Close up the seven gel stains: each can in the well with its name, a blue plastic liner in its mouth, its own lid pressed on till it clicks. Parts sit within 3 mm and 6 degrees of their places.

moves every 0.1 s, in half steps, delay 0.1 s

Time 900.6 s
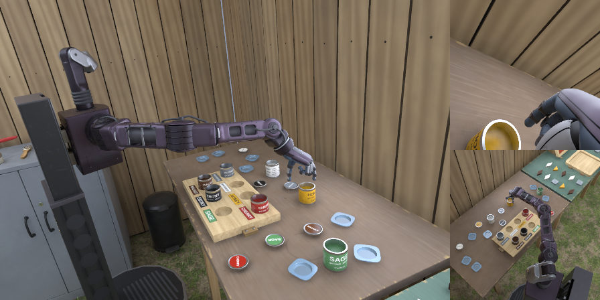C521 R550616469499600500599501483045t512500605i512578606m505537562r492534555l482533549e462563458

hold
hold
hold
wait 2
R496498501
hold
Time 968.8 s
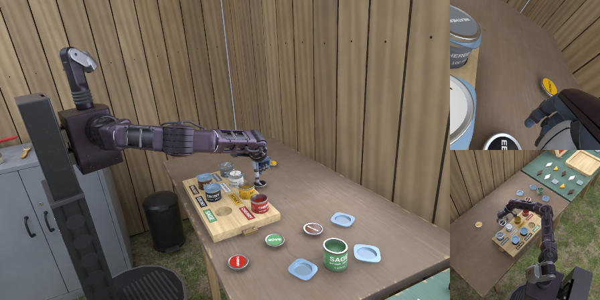C521 R515628505500600500525500597044t513501604i512577605m505536562r492534556l482533550e457565450

hold
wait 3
R496498499
hold
hold
R498498502
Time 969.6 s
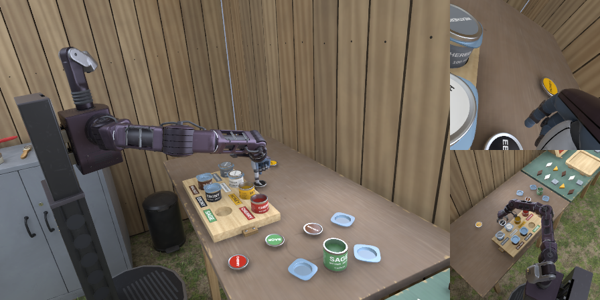C521 R515629505500600500525500597044t513501604i512577605m505536562r492534556l482533550e457565450

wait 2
R498506502
R498516502t500502500i500499500
R500524502t500505501i500497501m500500499r500500499l500500499
R500524500t500505500i500496500m500501500r499500500
R498520500t500504500m500500499r500500499
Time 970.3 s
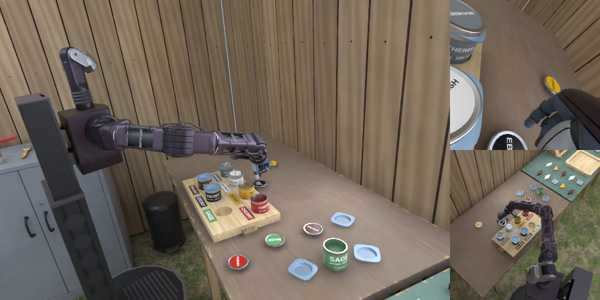C521 R515632505500600500525500597040t513503605i512576606m505536562r492534555l482533550e458566451

R498514502m500500499r500500499l500500499
R498506502m500500501r500500501l501500500
R498502502t500499500m500500501r500500501l500500501
hold
Rt500505500i500495500
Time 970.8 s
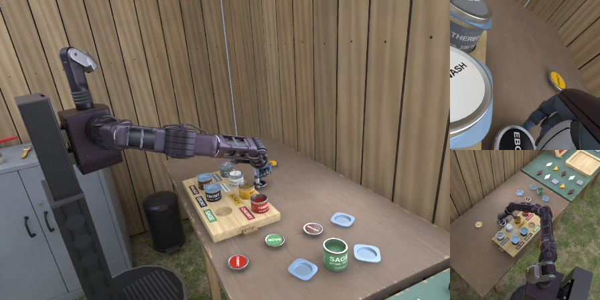C521 R515635505500600500525500597037t513506604i512573605m505537562r492534556l482533550e458567451

Rt500505500
Rt500505500i500495500
Rt500503500i500497500r500500499l501500499
R498496502m500500498r500500498
R498486502l501500498
R498470502m500500497r500500498
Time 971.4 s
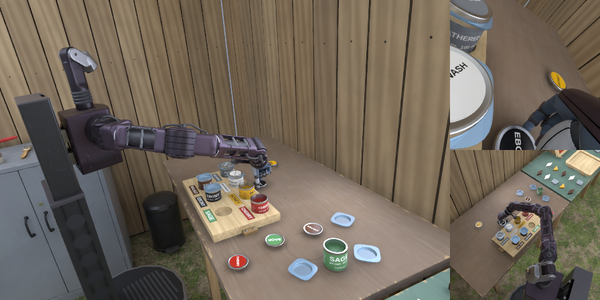C521 R515634505500600500525500597033t513508604i512571605m505537561r492534554l482533550e458567451

R498446500
R496426499
R483418492
R467418483
R443438468
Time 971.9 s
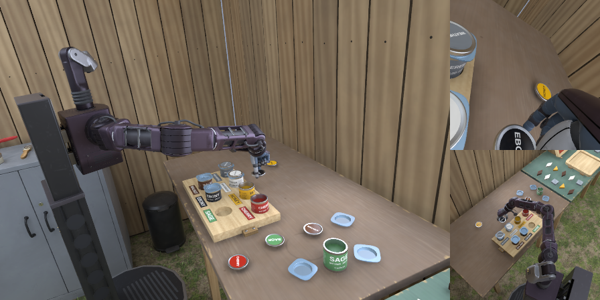C521 R513619504500600500525500597033t513508604i512571605m505537559r492534553l483533548e454563445

R421460455
R409482448
R403494447l500501499
R399500444e410542432
R401502447e410546443
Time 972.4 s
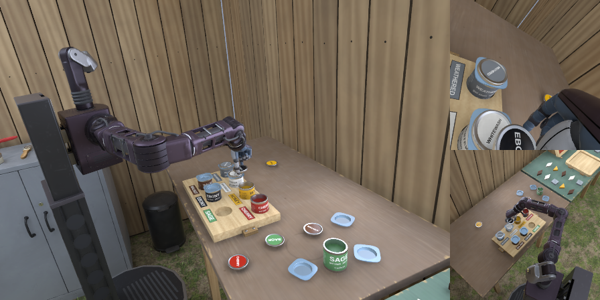C521 R496612493501600500525500597033t513508604i512571605m505537559r492534553l482533548e440567430

R406504450e410550453
R416508454
R435516466
R457520479
R481516492
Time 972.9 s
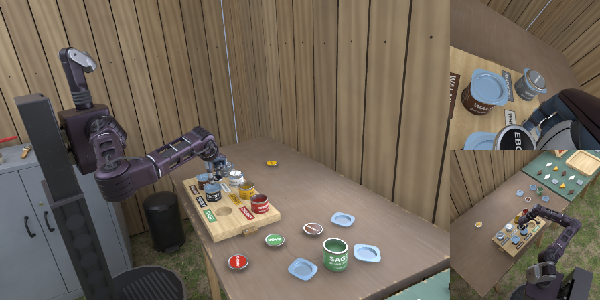C521 R474613481501600500525500597033t513508604i512571605m505537559r492534553l482534547e418577419

hold
R500500502
hold
hold
R500500502
hold
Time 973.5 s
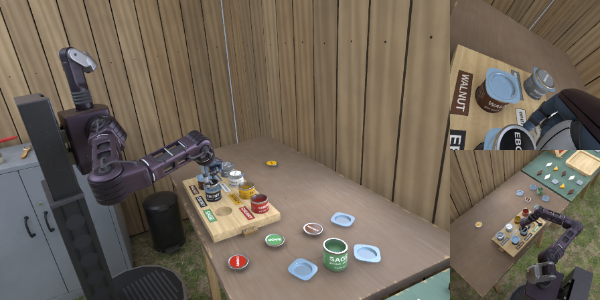C521 R472615480500600500525500597033t513508604i512571605m505537559r492534553l482534547e416577418

R502502502
hold
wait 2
R500504502
R502508502
R502510502
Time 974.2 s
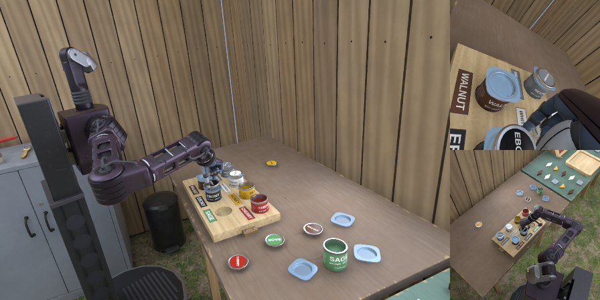C521 R472617480500600500525500597033t513508604i512571605m505537559r492534553l482534547e416577418

R500510502t500502500i501498500
R498510502t500501500i500499500
R498508502t500499500i500501500
Rt500497500i500503500
R502498502t500495500i500504500
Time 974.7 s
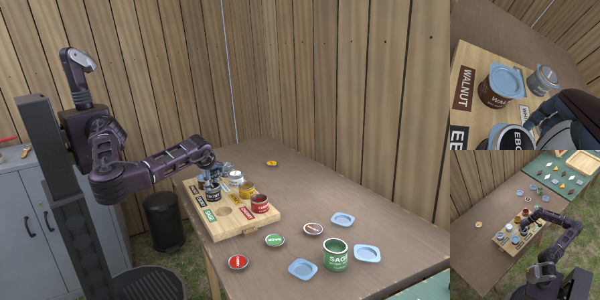C521 R472619480500600500525500597035t513507604i512573605m505537559r492534553l482534547e416577418

R502490502
R500484502m500500502r500500501l500500501
R500486502r500500502
Rm500500502
R500498502m500500502l500500501
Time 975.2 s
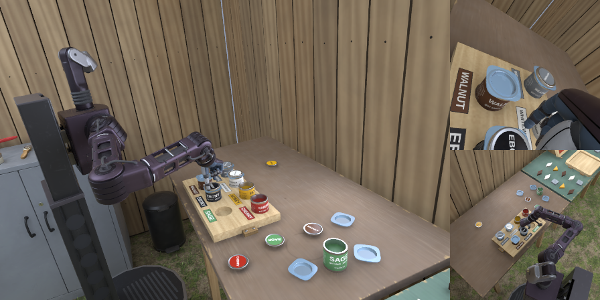C521 R472616480500600500525500597041t513502604i512576605m505537561r492534554l482533548e416577418

Rt500506500i500494500r500500501l500499502
Rt500512500i500488500
Rt500512500i500488500
Rt500510500i500495500
Rt500502500i500496500
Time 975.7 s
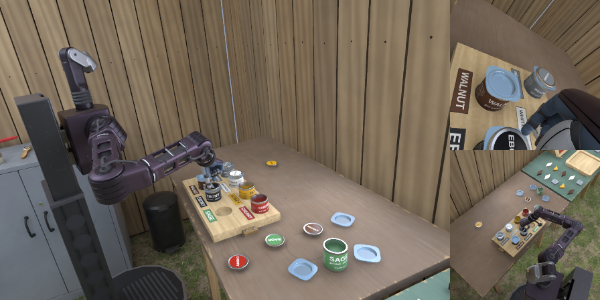C521 R472616480500600500525500597024t513514604i512564605m505537562r492534555l482532550e416577418

Rt500501500
Rt500499500i500498500
Rt500502500i500496500m500500499r500500499l500500499
Ri500499500m499500500r499500500l501500500
R500504502t500503500i500497500m500500499r500500499l500500499
R500508502t500501500i500501500m500500501r500500501l500500501
R500512502
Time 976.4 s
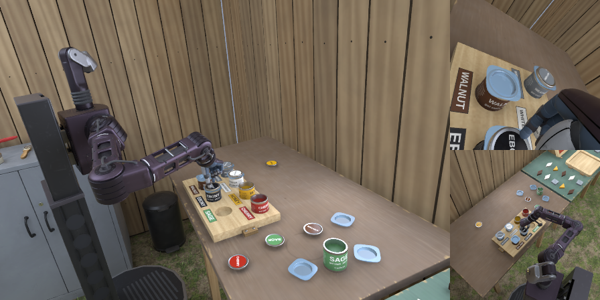C521 R472617480500600500525500597019t513517605i513560605m505536562r492534555l482532550e416577418

R500514502
R500518502i500502500
R500524500
Ri500503500
R500522500t500501500l500500499
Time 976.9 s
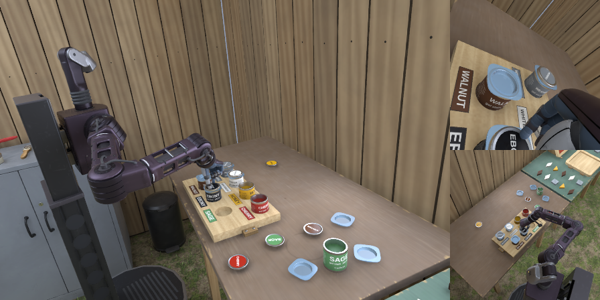C521 R472617480501600500525500597019t512517604i513561605m505536563r492534556l482532551e416577418

Ri500503501
Ri500502501
Rt500502500i500499500m500500498r500500498
R500512500l501501499
R500494500m500500498r500500498l501501498
R500476500t500501501i500501501e496508499
R500458502t500493501i500507501l500499500
R497460504t500485501i500515501m500500501r500500501l500500501
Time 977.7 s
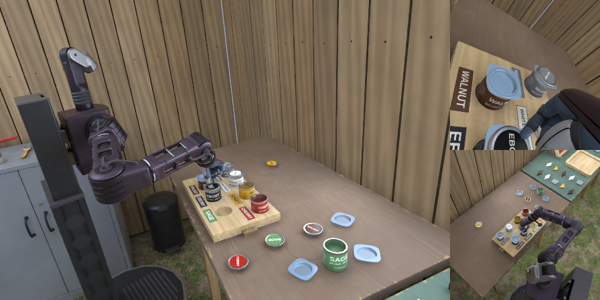C521 R473615479500600500525500597018t512518604i512561605m505536561r492534554l482533548e416578418

Rt500484500i500516500m500500502r500500502
Rl500500501
hold
hold
B500499500
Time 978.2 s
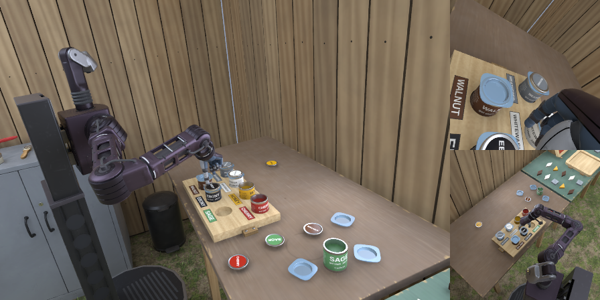C521 R472611480500600500525500597043t512501605i512578605m505536562r492534556l482533550e417577418

B499494500
B498485500
B497474500
B496463500
B495454500
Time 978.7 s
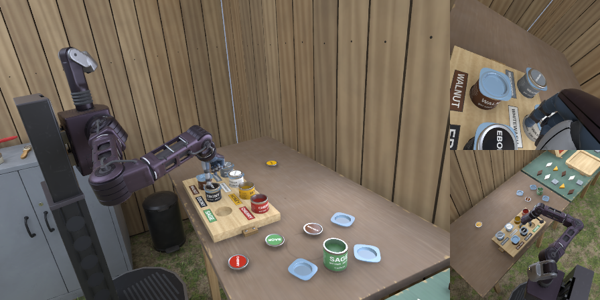C521 R476611474500600500525500597044t512501605i512578605m505536562r492534556l482533550e421577410

B494448500
B493444500
B493442500
B494443500
B494445500
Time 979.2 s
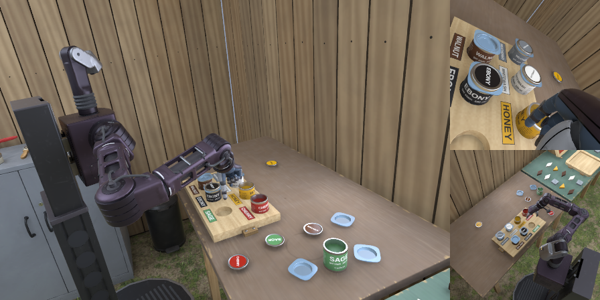C521 R490611449500600500525500597044t512501605i512578605m505536562r492534556l482533550e436577385

B494450500
B495457500
B496466500
B497476500
R499498506 B498487500
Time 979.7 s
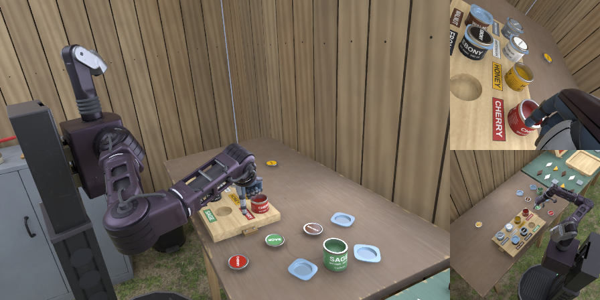C521 R501611430500600500525500597044t512501605i512578605m505536562r492534556l482533550e446577367

hold
hold
hold
hold
hold
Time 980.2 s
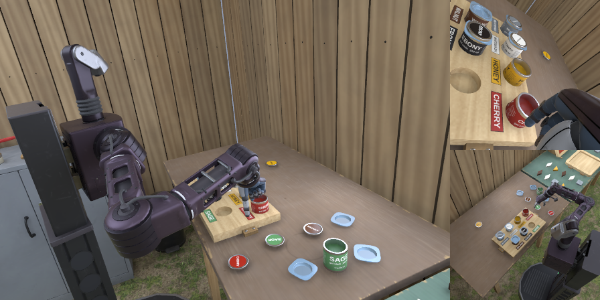C521 R502611429500600500525500597044t512501605i512578605m505536562r492534556l482533550e446577367

hold
hold
R500500502
R509500496500502500500
R521500486500504500500
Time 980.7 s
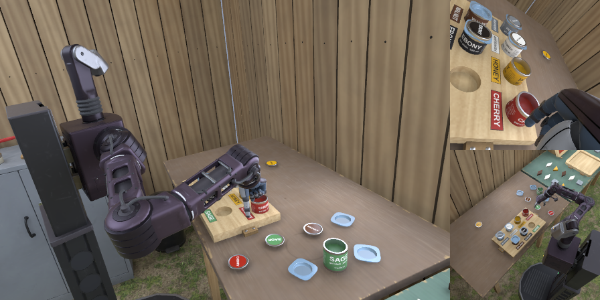C521 R502611428500600500525500597044t512501605i512578605m505536562r492534556l482533550e446577367

R545498470500506500500e516482503
R564500458500510500500
R578500449500512500500
R585500442498514500500
R590500439498514500500
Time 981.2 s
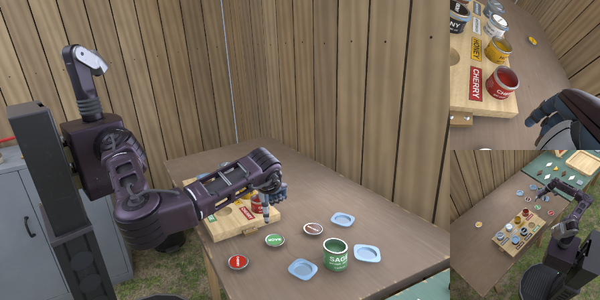C521 R518611417499600501533500594044t512501605i512578605m505536562r492534556l482533550e453573369

R591500437498516500500
R593498437498516498500
R588500441498514498500
R585510442498514498500
R576522450498512500500
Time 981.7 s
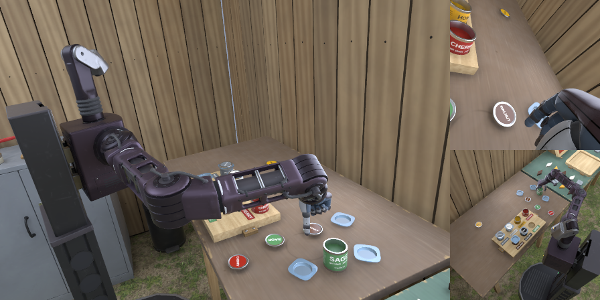C521 R541612401499600501545500589044t512501605i512578605m505536562r492534556l482533550e467568377

R555526462498510500500
R535524477
R517514489498504498500
R505506497
hold
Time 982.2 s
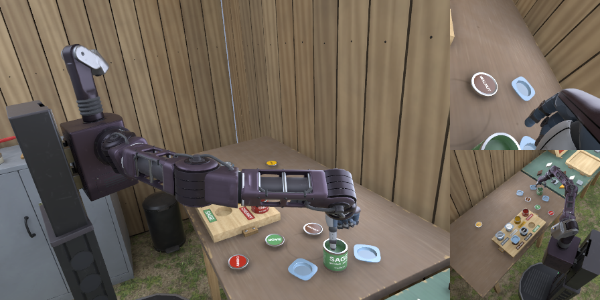C521 R550617395500600500549500587044t512501605i512578605m505536562r492534556l482533550e476566384

hold
hold
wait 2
R495496503
hold
R495498503
